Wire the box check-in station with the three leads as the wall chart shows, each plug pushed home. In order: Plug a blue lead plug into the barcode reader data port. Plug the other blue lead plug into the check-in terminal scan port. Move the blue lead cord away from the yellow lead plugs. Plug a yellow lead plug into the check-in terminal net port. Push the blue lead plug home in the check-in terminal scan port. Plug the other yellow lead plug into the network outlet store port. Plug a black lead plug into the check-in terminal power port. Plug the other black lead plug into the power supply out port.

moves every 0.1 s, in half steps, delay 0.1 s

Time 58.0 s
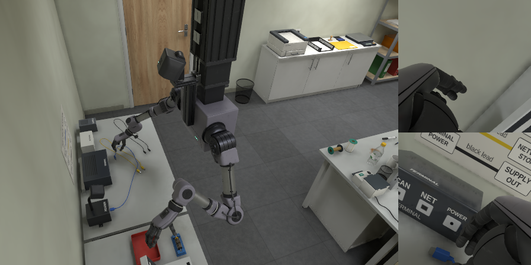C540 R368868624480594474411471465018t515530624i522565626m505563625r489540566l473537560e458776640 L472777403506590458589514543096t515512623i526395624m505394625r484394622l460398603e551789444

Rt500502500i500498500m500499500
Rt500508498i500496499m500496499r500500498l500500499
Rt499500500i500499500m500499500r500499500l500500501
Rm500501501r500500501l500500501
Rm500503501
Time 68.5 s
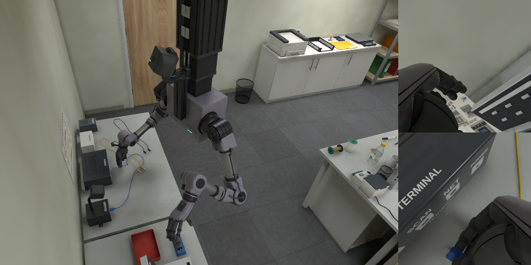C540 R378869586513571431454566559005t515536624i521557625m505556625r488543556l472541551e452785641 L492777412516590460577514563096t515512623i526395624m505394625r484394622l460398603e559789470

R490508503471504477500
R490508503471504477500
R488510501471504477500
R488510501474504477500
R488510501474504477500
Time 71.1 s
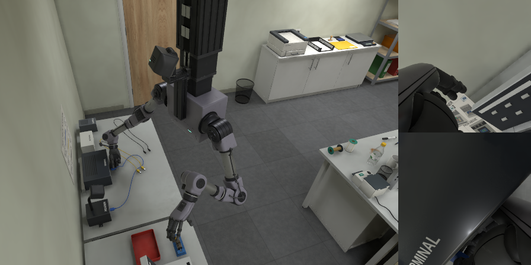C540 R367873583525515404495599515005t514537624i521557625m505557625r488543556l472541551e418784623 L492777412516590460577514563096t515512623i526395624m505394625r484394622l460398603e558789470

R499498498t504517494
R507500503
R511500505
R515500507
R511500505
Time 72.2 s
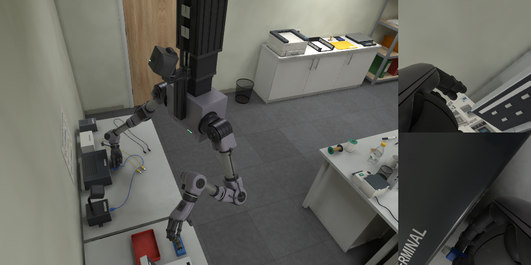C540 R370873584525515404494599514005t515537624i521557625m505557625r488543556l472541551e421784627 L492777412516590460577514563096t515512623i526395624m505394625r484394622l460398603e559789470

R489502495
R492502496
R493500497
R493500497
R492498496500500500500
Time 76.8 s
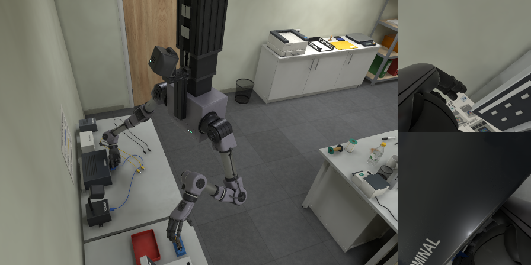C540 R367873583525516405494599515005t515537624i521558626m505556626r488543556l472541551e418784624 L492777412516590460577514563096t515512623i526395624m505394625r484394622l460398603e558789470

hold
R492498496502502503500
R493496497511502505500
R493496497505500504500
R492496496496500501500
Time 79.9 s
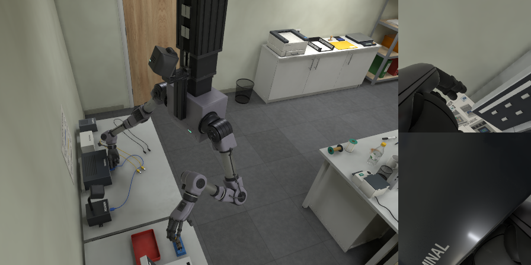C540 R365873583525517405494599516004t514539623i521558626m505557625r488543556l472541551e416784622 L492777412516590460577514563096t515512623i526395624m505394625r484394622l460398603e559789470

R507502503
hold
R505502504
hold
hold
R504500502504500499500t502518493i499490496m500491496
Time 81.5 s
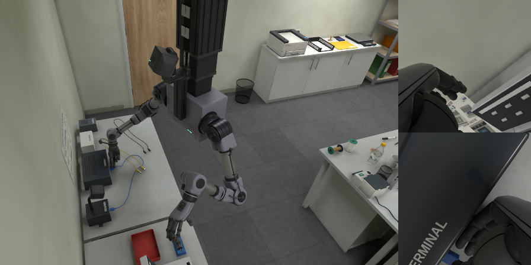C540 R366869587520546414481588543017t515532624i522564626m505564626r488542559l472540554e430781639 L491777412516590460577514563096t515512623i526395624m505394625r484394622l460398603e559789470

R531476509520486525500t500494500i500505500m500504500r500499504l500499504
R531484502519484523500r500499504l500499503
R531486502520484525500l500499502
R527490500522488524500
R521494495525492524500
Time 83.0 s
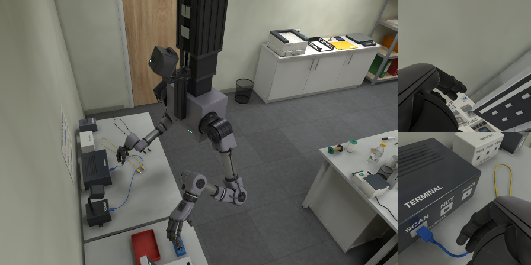C540 R381862588492592461434524571028t515526624i522569626m505568626r489540566l473538559e468790633 L492777412516590460577514563096t515512623i526395624m505394625r484394622l460398603e558789470

hold
hold
hold
R506494518510510503500t500504500i500495500m500496500
R513488538521520505500t500505500i499494500m500494500
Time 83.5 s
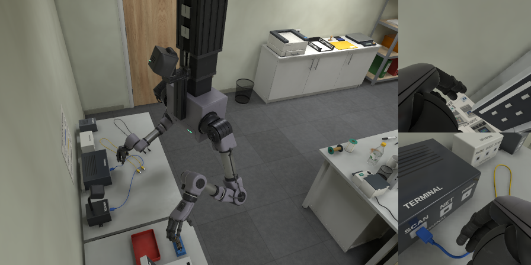C540 R381862589491592462435524572028t515526624i522569626m505568626r489540566l473538559e468790632 L491777412516590460577514563096t515512623i526395624m505394625r484394622l460398603e558789470

R519486546526524506500t500505500i499493500m500494500
R517486544526524506500t500504500m500495500
R517486547525526507500t500503499i500497499m500498499
R517486554525526507500t501510497i499494498m500494498r500500498l500500498
R522486568526524506500t500501500i500499500m500499500r500499500l500500501
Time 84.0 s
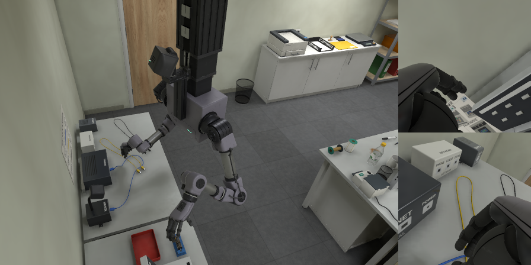C540 R385858602480597486452502588012t515533624i522560625m505561625r489540566l473538559e473791630 L491777412516590460577514563096t515512623i526395624m505394625r484394622l460398603e559789470

R525484578526524506500t500502500i500498500m500498500l500499500
R525482586527524507500t500506499i500497499m500497499r500500498l500500498
R525482588527526507500t500498501i500502500m500502500r500500501l500500501
R526484587526526506500r500500501l500500501
R526484583524524505500
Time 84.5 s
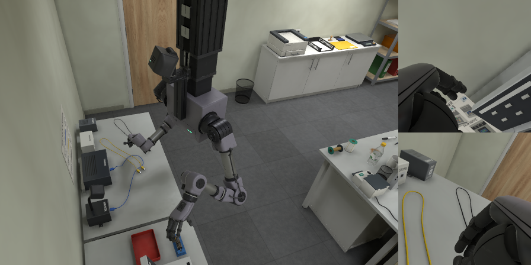C540 R391854624474596515473479594006t515537623i521558625m505558624r489540565l473537559e474788636 L492777412516590460577514563096t515512623i526395624m505394625r484394622l460398603e559789470

R521486574522520504500
R517490557518516504500
R508494531
R504498512
R500500500502500499500
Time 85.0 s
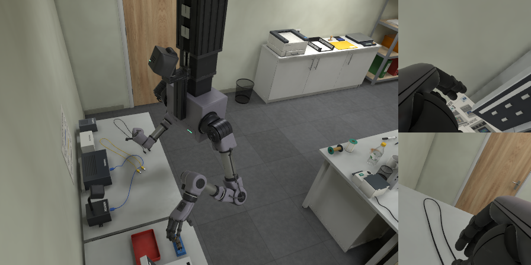C540 R396851640474591531487465593012t515534624i522560625m505561625r489540566l473537559e473784642 L492777412516590460577514563096t515512623i526395624m505394625r484394622l460398603e559789470

hold
hold
hold
hold
R500500500 B498501503
B493504511
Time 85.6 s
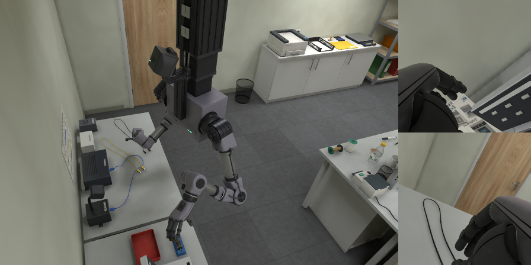C540 R396851640475591532487464592012t515534624i522560625m505561625r489540566l473537559e473784642 L492777412516590460577514563096t515512623i526395624m505394625r484394622l460398603e558789470

B485507523
B477510535
B469513547
B463515556
B457517565
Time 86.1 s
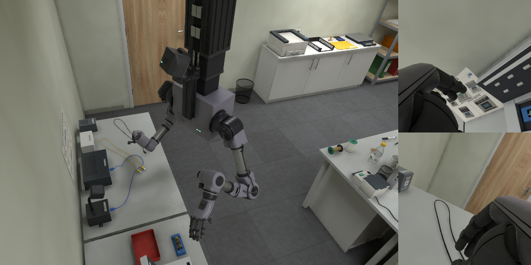C540 R398851630471591529476464590012t515534624i522560625m505561625r489540566l473537559e474784641 L520777415521590463569514571096t515512623i526395624m505394625r484394622l460398603e576789479

B452519572
B449520576
B447521580
B447520580
B447520580
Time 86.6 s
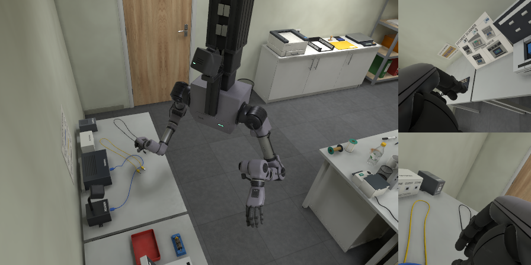C540 R407851610465591520453464581012t515534624i522560625m505561625r489540566l473537559e478784642 L582777436530590469547514587096t515512623i526395624m505394625r484394622l460398603e618788511

B449519577
B455518569
B460516562
B464515555
B470513545
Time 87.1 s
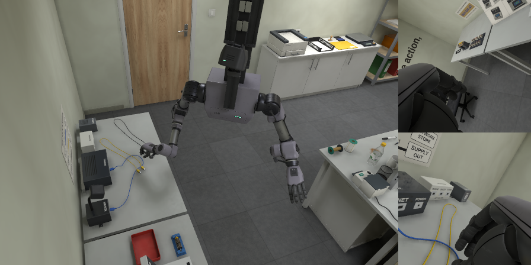C540 R420851594460591510434464566012t515534624i522560625m505561625r489540566l473537559e481784643 L634777471537590478523514596096t515512623i526395624m505394625r484394622l460398603e651788554

B478510533
B486506521
B495502509
hold
hold
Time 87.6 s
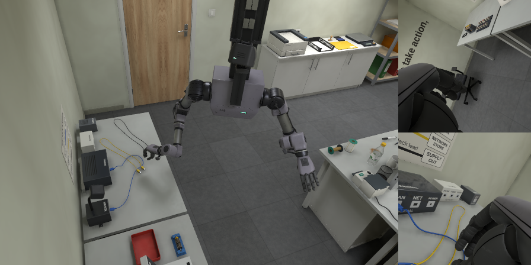C540 R426851590460591507428464560012t515534624i522560625m505561625r489540566l473537559e482784644 L650777486539590481515514598096t515512623i526395624m505394625r484394622l460398603e661789574

hold
hold
hold
hold
R491524504500500497500
R481548509498502494500
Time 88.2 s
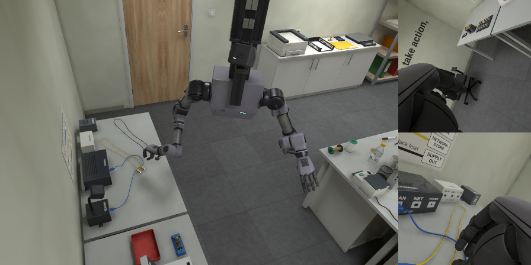C540 R426851590460591507428464560012t515534624i522560625m505561625r489540566l473537559e482784644 L650777485539590481515514598096t515512623i526395624m505394625r484394622l460398603e660789574

R477560509497502492500
R478562511497502492500
R483554510498502494500
R486542508498502494500
R491524504
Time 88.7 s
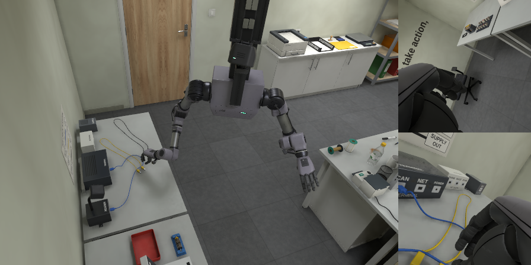C540 R421865592465594506427469561012t515534624i522560625m505561625r489540566l473537560e480786639 L650777486539590482515514598096t515512623i526395624m505394625r484394622l460398603e660789574

hold
R500500500
hold
hold
hold
R478510496497498485500m500499500
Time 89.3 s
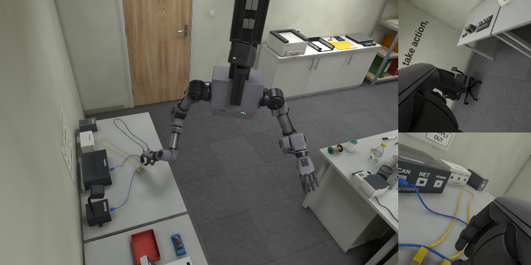C540 R420868593467594505427471562012t515534624i522560625m505561625r489540566l473537560e480787638 L650777486539590481515514598096t515512623i526395624m505394625r484394622l460398603e660789574

R456522495492498471500
R444528494491500467500
R454534494493500470500
R475534496496500481500
R492530499
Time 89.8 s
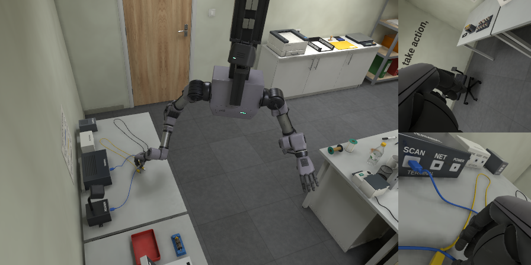C540 R410876591489599499422492562012t515534624i522560625m505560625r489540566l473537560e468783635 L650777486539590482515514598096t515512623i526395624m505394625r484394622l460398603e660789574

R501518502
R502506499
hold
Rt500502500i500499500m500499500
Rt500505500i500496500m500496500
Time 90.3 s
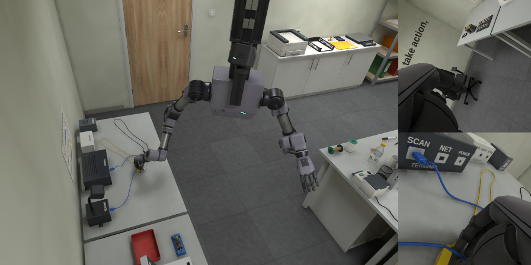C540 R410879591490600499422493563012t515534624i522560625m505560625r489540566l473537560e468784633 L650777486539590481515514598096t515512623i526395624m505394625r484394622l460398603e660789574

Rt500505500m500496500
Rt500505500i500496500m500495500
Rt500505500i500496500m500495500
Rt500505500i500495500m500495500
Rt500507500i499495500m500495500
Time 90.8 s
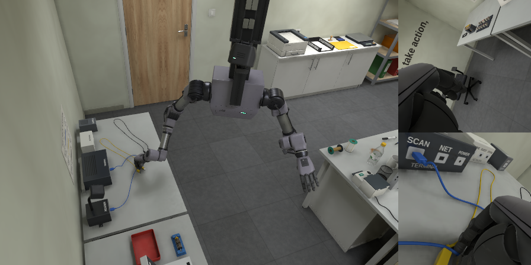C540 R410879591490600499422493563001t515539625i521556626m505554626r489540566l473537560e468784633 L650777486539590482515514598096t515512623i526395624m505394625r484394622l460398603e660789574

Rt500508499i499494499m500494499
Rt500503499i499492499m500493499
Rt501510497i500495498m500495497
Rt501516496i499493498m500494497r500501498l500501498
Rt502522494i499493497m500493496r500500497l500500497
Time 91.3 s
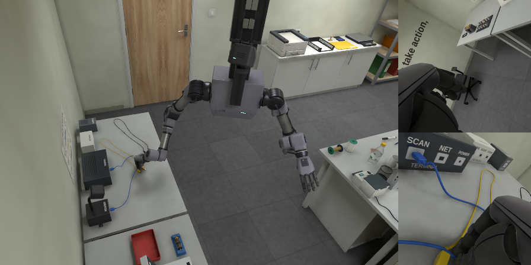C540 R410879591490600499422493563000t515538626i521551626m505551626r489540566l473537559e468784633 L650777486539590482515514598096t515512623i526395624m505394625r484394622l460398603e660789574

Rm500492496r500500497
Ri499491497r500500497l500500498
Rt502519494r500500497l500500498
Rr500500497l500500498
Rr500500497l500500498
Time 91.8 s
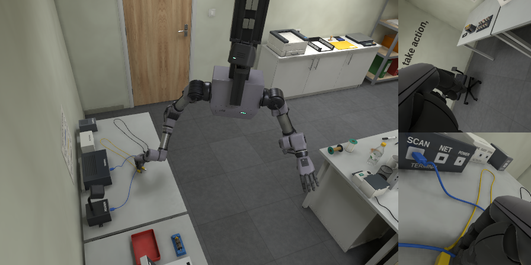C540 R410879591490600499422493563000t515540626i521552626m505552627r489540561l473538555e468784633 L650777486539590482515514598096t515512623i526395624m505394625r484394622l460398603e660789574

Rr500501497l500501498
R498490501r500501497l500501498
R496470501500500503500l500501498
R491450501499500506500r500501498l500501498
R488444501499500508500m500491496
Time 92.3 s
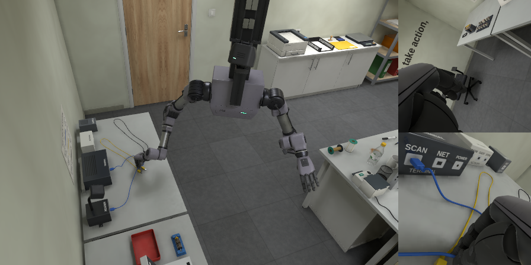C540 R409875591489599499422492563000t515540626i521552626m505552627r488541557l473539552e467783635 L650777486539590482515514598096t515512623i526395624m505394625r484394622l460398603e660789574

R493454500r500502499l500501499
R497478500l500501499
hold
hold
R500500500
R498484497500498503500
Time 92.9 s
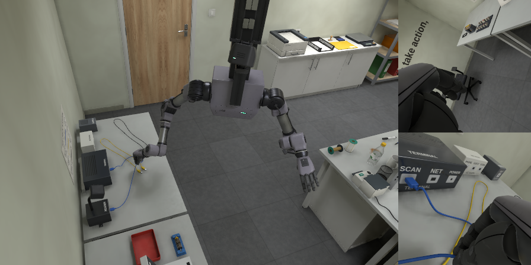C540 R408867591486599498423490563000t515540626i521552626m505551627r488543556l472540551e462777639 L650777486539590482515514598096t515512623i526395624m505394625r484394622l460398603e660789574

R494456492500496503500
R489428488500494503500
R484406482499494506500
R487402472499492506500
R493404456501490504500
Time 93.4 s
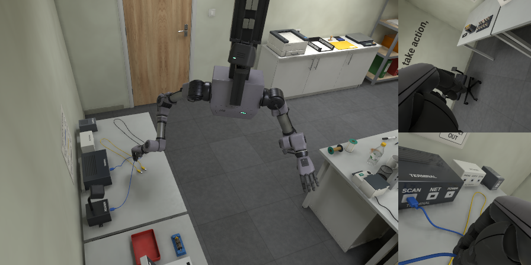C540 R406853589482598497421488560000t515540626i521552626m505551627r488543556l472540550e452765642 L650777486539590482515514598096t515512623i526395624m505394625r484394622l460398603e660789574

R498414440501488502500
R505426425500486500500
R512442415500484500500
R522458408502482499500
R531484410500482500500
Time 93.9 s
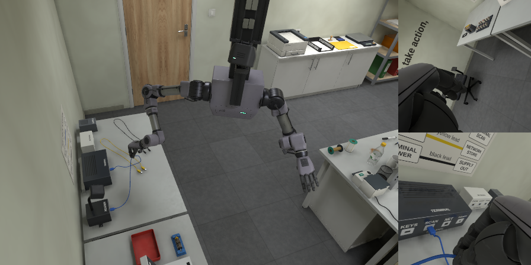C540 R406832572481598495415486550000t515540626i521552626m505551627r488543556l472540550e433746632 L649777486539590482515514598096t515512623i526395624m505394625r484394622l460398603e660789574

R540514419500482500500
R548536423500484500500
R554548424498484501500
R555552426498482501500
R555552426498482501500
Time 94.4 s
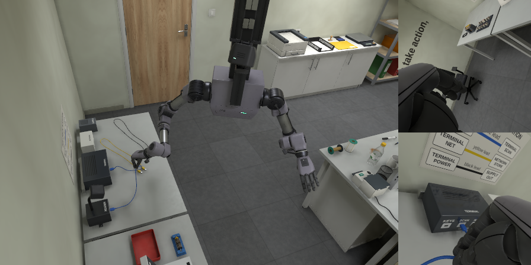C540 R417835551482598492408486536000t515540626i521552626m505551627r488543556l472540550e460783626 L650777486539590481515514598096t515512623i526395624m505394625r484394622l460398603e660789574

R551548431498484501500
R544542441498486501500
R533532456500490500500
R516516478
hold
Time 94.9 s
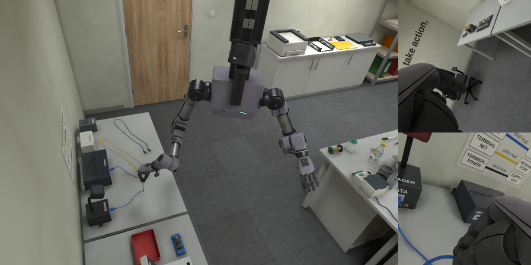C540 R429846534483598490404486524000t515540626i521552626m505551627r488543556l472540550e481797612 L650777486539590481515514598096t515512623i526395624m505394625r484394622l460398603e660789574

hold
hold
hold
R503524493500494500500
R507548485500490497500
